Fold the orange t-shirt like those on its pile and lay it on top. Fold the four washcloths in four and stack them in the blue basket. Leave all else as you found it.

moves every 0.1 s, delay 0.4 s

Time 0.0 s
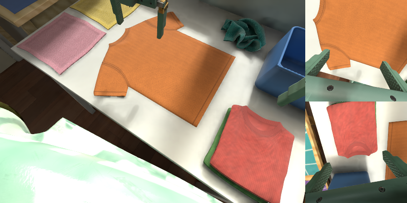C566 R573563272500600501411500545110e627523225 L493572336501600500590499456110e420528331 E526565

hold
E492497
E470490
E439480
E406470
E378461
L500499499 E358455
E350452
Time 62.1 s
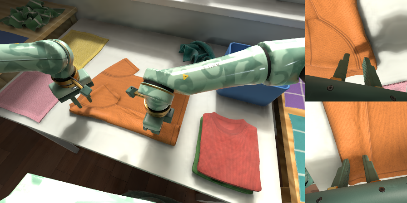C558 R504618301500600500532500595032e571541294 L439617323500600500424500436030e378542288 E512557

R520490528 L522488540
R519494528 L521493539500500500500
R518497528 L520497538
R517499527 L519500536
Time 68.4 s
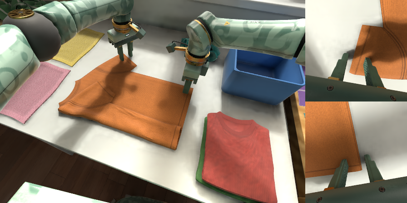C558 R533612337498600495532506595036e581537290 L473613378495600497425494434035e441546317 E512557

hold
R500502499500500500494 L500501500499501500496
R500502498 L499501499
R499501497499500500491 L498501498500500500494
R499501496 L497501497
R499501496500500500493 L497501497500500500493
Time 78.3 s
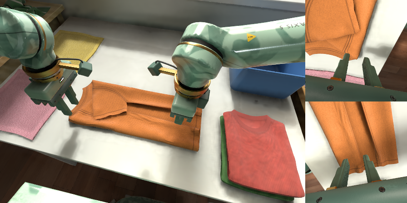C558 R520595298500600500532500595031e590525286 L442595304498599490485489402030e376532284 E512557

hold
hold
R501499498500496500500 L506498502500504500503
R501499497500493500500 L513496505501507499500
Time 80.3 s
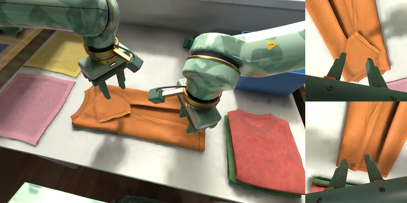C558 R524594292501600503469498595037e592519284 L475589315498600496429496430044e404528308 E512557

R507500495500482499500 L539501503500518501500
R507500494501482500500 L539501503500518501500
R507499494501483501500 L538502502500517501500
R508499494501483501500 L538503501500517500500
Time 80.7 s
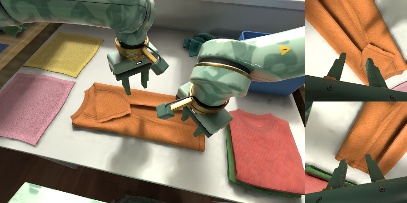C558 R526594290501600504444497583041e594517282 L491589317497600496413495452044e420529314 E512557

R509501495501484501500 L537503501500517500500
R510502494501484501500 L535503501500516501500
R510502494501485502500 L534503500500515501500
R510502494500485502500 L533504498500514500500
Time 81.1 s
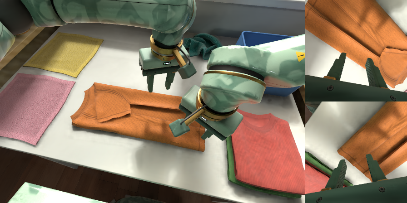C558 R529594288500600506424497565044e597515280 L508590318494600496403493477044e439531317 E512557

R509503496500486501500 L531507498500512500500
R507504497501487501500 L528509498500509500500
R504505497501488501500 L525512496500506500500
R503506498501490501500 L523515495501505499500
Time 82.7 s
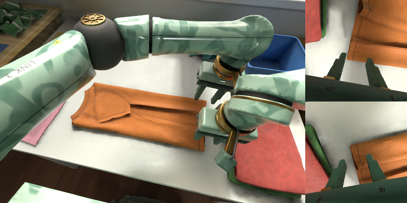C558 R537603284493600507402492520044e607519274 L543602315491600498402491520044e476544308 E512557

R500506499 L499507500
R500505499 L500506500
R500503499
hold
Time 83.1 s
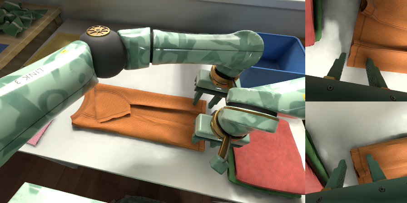C558 R537609284493600507402492520044e606524276 L543609315491600498402491520044e476549307 E512557

R500501500
hold
hold
hold
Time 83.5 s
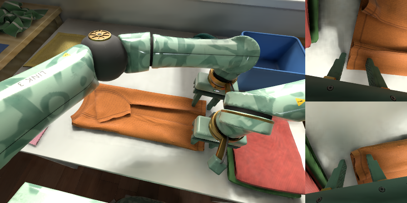C558 R537612284493600507402492520044e606525277 L543612315491600499402491520043e476550307 E512557

R500501500500500500494 L500501499500500500495
R499501500 L499501500
R498501500500500500494 L497501500500500500493
R497501500 L496500500
R497501500500500500493 L496500500500500500493
R497501500 L496500501
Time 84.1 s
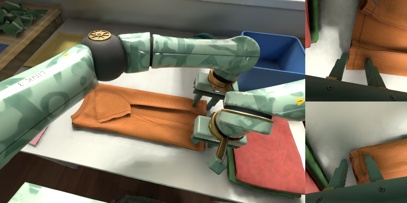C558 R537612284493600507402492520038e605525277 L543612315491600499402492520039e476550307 E512557

R497501500500500500493 L497500501499500500493
R496501501 L497500500
R497501501500500500494 L497501500500500500493
R497501500 L496500501
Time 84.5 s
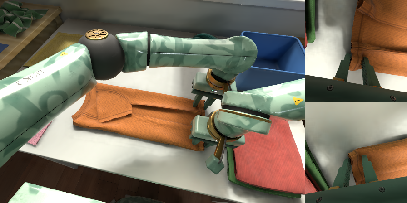C558 R536611285492599507402491520025e605525277 L542612315491600499402492520025e475550308 E512557

R497501500500500499494 L496500501500500500494
R497501501500500499494 L496500501500500500494
R497501501 L497501500
R497501500 L497501500
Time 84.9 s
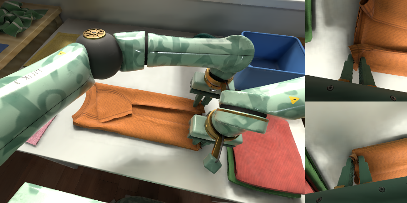C558 R534611285492599507402491520013e604526278 L541612315491600498402492520013e474550308 E512557

R496501500 L497500501
L497500501
hold
hold
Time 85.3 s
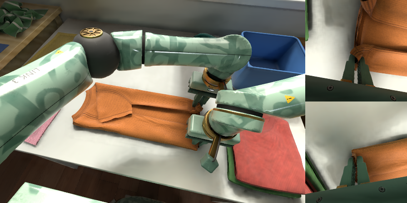C558 R533611285493600507402492520007e602525279 L539611316491600498402492520008e472550309 E512557

hold
R498494500500500499500 L498493500500500499500
R497487500499500497500 L497486500499500497500
R495481501499500495500 L495480501499500495500
R493477501499500494500 L494477501499500494500
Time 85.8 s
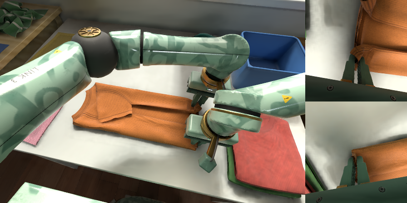C558 R533611285493600507402492520007e601526280 L539611316491600498402492520008e471550309 E512557

R492475501499500494500 L492474501499500494500
R490473502499500494500 L490473501499500494500
R489473502499500493500 L489473502498500494500
R487474502498500493500 L488473502498500493500
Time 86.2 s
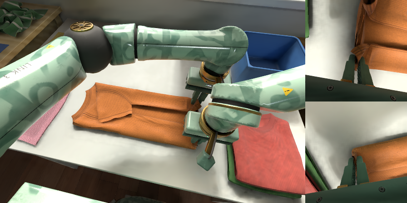C558 R531606285497600506402496520005e599521281 L537606316495600497402496520008e468548311 E512557

R486475503498500493500 L486474502498500493500
R485476503499500493500 L484476502499500494500
R484478503499500494500 L484478503499500494500
R484480503499500494500 L484481502498500494500
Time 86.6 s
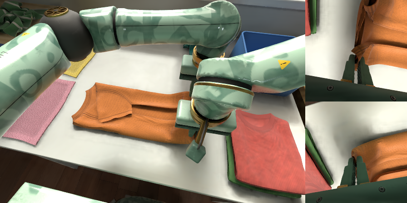C558 R527595286506600505402505520005e590513282 L534595317504600496402505520008e459543315 E512557

R485484503499500495500 L486484503498500495500
R487487502499500496500 L488487502499500496500
R493493500 L493492501
R498497500
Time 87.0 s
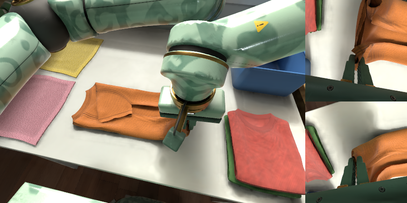C558 R521585287516599502403515519005e580505284 L527585318514599494403515520008e447540317 E512557

hold
hold
hold
hold
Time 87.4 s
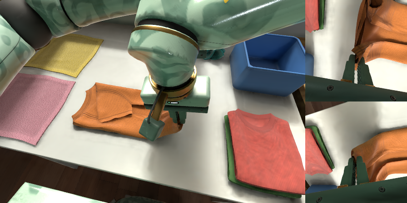C558 R516580288521598501404521519005e572501284 L522580319520598493404521520008e440539317 E512557

B500503500
B500512500
B500524500
B500536500
B500546500
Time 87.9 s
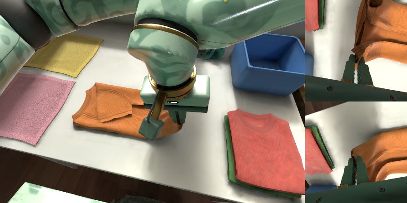C558 R516580288521598501404521519005e572501284 L522580319520598492404521520008e440539317 E512557

B500555499
B500559500
B500560500
B500557500
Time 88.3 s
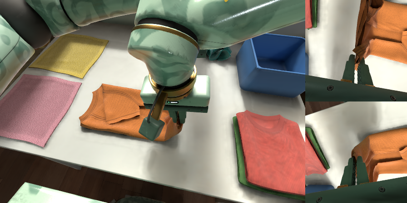C558 R516580288521598501404520519005e572501284 L522580319520598493404521520008e440539317 E512557

B500552500
B500546500
B500536500
B500523500
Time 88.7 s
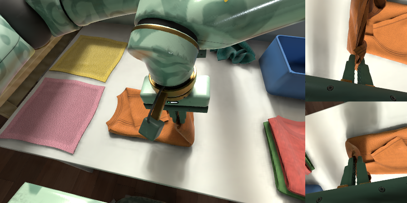C558 R516580288521598501404521519005e572501284 L522580319520598492404521520008e440539317 E512557

B500510500
hold
hold
hold
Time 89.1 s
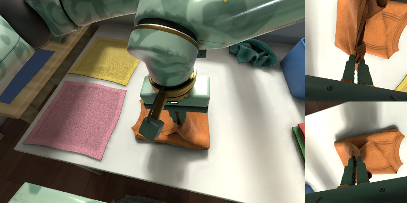C558 R516580288521598501404521519005e572501284 L522580319520598492404521520008e440539317 E512557

hold
hold
hold
R496502500500500498500 L496502500500500498500
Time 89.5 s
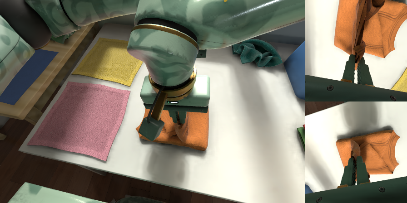C558 R516580288521598501404521519005e571501284 L522580319520598492404521520008e440539317 E512557

R492504501499500495500 L491505501499500495500
R488507502499500492500 L488508502498500493500
R487510502499500491500 L487510502498500491500
R487512502498500491500 L487512502498500491500
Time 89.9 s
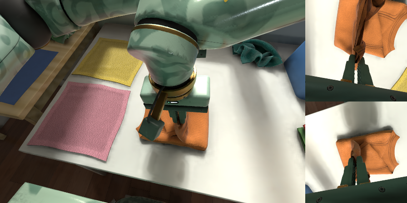C558 R516580288521598501404521519005e572501284 L522580319520598492404521520008e440539317 E512557

R486514502498500490500 L486515502498500490500
R486516502499500490500 L486517502498500490500
R486518502499500490500 L485519501498500490500
R488519502498500491500 L487520501498500490500
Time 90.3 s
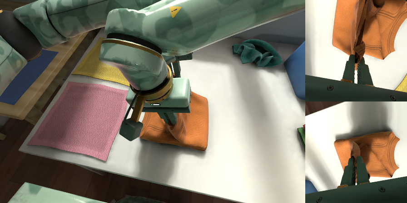C558 R511584289532595499407532519005e561502285 L517583321531595490407532519008e431546316 E512557

R489521502498499492500e469523501 L489521501498500491500
R489522502499499492500e478532504 L490522501498500492500
R490521502499499493500e489548509 L491522501499500493500
R492519501499500494500e498556510 L492519501499499494500
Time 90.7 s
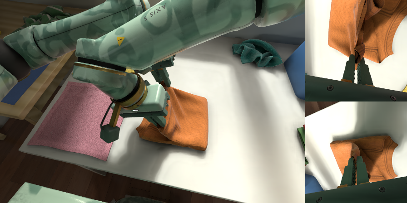C558 R505592291548588495414548518005e541509286 L511592322546588487414548518007e417560310 E512557

R494517500500500496500e501555507 L494516500499500496500
R497510500500500498500e501534503 L497509500499500498500
L499503500500500499500
hold
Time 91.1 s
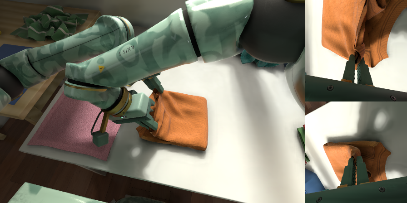C558 R501600292556583494419556516005e535521288 L507600322554583486419556517007e411567305 E512557

hold
hold
hold
L501499499
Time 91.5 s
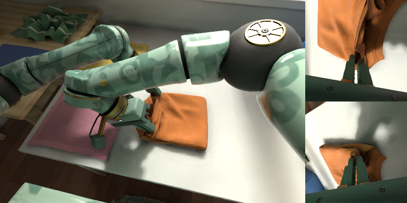C558 R500604292558581493421559516005e535536290 L506604323557581485421559516007e409570302 E512557

L501498499
hold
L500499499
hold
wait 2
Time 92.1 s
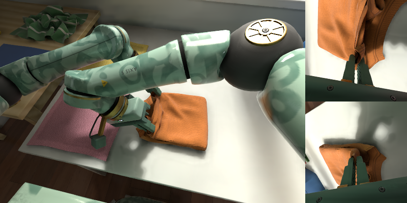C558 R500604292558581493420559516005e536535290 L506603322557581485421559516007e409570302 E512557

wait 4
R500498499500500500519 L500499499500500500517
R499498499 L500498499
R498499500501500503500 L498498500501500503500
R496500500502500506500 L496500501501500506500
R495501501502500508500 L495501501501500508500
R494502501502500509500 L493501501502500509500
R492502501502500510500 L492501501503500511500
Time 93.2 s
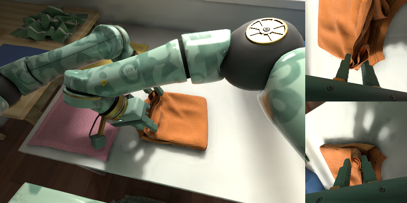C558 R500603292558581493420558516024e535535290 L506603322557581485421559516024e409570302 E512557

R491502501502500512500 L492502501503500512500
R491502501502500513500 L491502502503500513500
R491503501502500513500 L490502502502500513500
R490503501503500513500 L490502502502500513500
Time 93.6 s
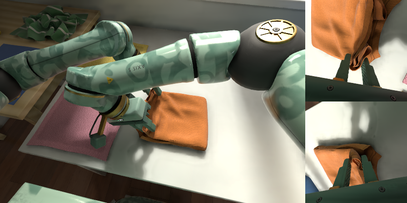C558 R497604292549587496415549517024e540537291 L504603323548587487415550517024e410567304 E512557

R490503501503500514500 L490502502503500514500
R488502502503500514500e517518499 L488501502503500514500
R486502502503500514500 L486501502503500514500
R484501502503500514500 L484500503503500514500
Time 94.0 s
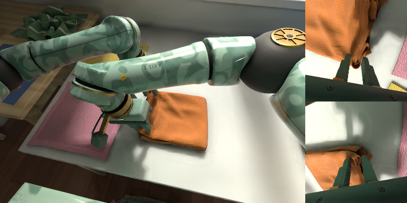C558 R494605293533594499407532518024e546541292 L500605324531595490407533519024e413562308 E512557

R484499502502500513504 L485499503503500513504
R490494501501500508500 L491493501501500508500
R496487500501500503504 L496486500500500503504
R500478500 L499477500
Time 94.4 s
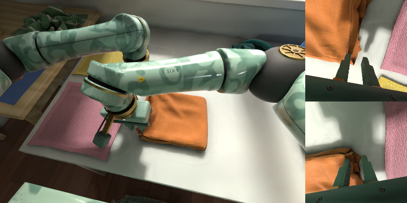C558 R489606294513599503403512520024e553548292 L495606325512599494403513519024e417556311 E512557

R500471500500500500503 L500471499500501500503
R500470499 L501469499
R500472499e498485502 L501472500500500500500
R500483499 L500483499
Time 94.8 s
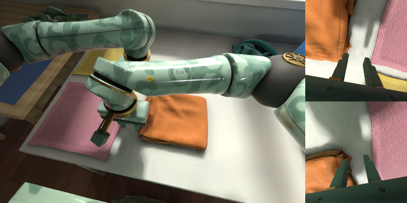C558 R484604295501600505402500520032e556550292 L491604326499600496402500519032e420551313 E512557

R500494500 L500494499
R500499500
hold
B500499500
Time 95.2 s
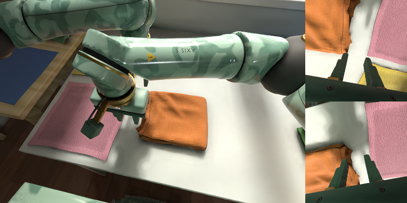C558 R484592295500600505402499520035e556542293 L491592326499600497402500520035e420542314 E512557

B497492500
B492479500
B487467500
B485462500
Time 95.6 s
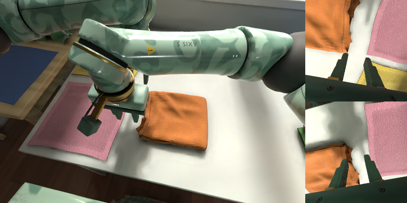C558 R484590295501600505402500520035e556541293 L491590325499600496402500520035e420541314 E512557

B486465500
B490475500
hold
hold
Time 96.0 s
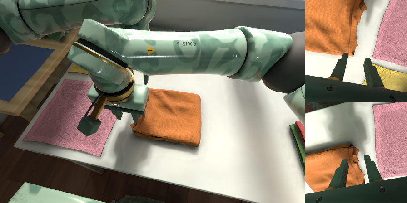C558 R484590295501600505402500520035e556541293 L491590325499600496402500520035e420541314 E512557

hold
hold
hold
hold
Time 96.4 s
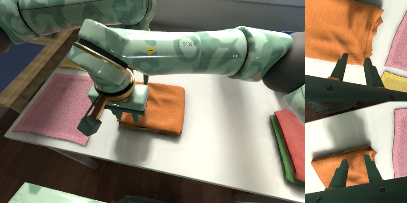C558 R484590295500600505402499520035e555542294 L490590326499600497402500520035e419541315 E512557

hold
R502499500500503500500 L502499500
R503499500500507501500 L504498501
R504499500501509501500 L504498501
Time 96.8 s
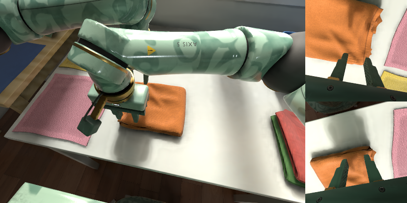C558 R484590295501600505402500520035e555542293 L491590325499600496402500520035e419541315 E512557

R504499499501510501500 L504499501500500501500
R504498499500510501500 L505499501
R505498500500511501503 L506499501499500500503
R505499501501512501500 L506499502499500500500
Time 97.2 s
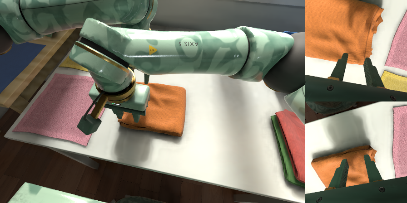C558 R485590295500600505403499524035e556542293 L491590326499600496402500520035e420541315 E512557

R505499500501512502500 L506499502
R506499499501513502500 L507499502500500501500
R506499500501514501500 L507499501
R506499501501514501500e506507499 L507499501
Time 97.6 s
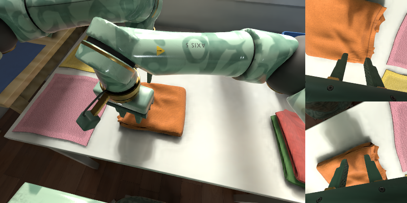C558 R487590295500600506408497539038e558543293 L493590327498600496402499520039e423540315 E512557

R506499500500514502500 L507498502500500501503
R507499500500515502500 L507498502
R507499500501515502503e508497500 L507499501
R507499500501516501500 L507499501
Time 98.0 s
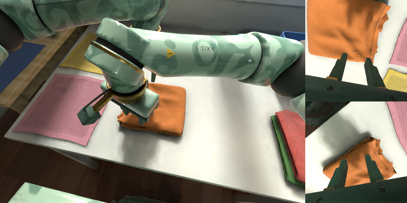C558 R489589295499600507417495556038e561545293 L496589327497600495402498520038e426540316 E512557

R507499500501516501500 L508499502499500501500
R507499500501516502500e508501499 L509499501
R507499500501517502500e509498499 L509499501
R507499500501517502500e508498499 L508499501500500500503
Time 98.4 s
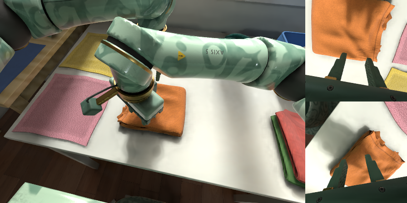C558 R492589296497600508432492573041e564546292 L499589328496600495402497520041e430539317 E512557

R508499500501518502503e508499499 L508500501
R508500500500518502500e508501499 L509500500500500501500
R508500499500518502500e507499499 L509499500
R508499499501518502500 L508499500499500501500
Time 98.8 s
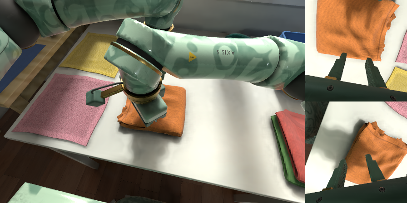C558 R495589296497599510452489587041e568546292 L503589329495600494402497520041e434539317 E512557

R507499500501518502500 L508499499
R507500500501518502500e507498499 L509499499500500501500
R508500499501518502500e508493499 L510499499
R508499499501519502500 L510500499500500501500
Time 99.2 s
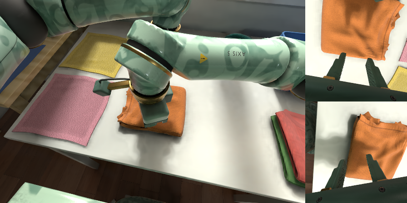C558 R498589296497599512477488597044e571546292 L507589329494600493402496520044e439538317 E512557

R508499499500519503500 L510500498500500501500
R508500499500518504500e510501498 L509500498500500502500
R508500499500518504500e510499498 L510500498
R507500499500518504500 L511500498
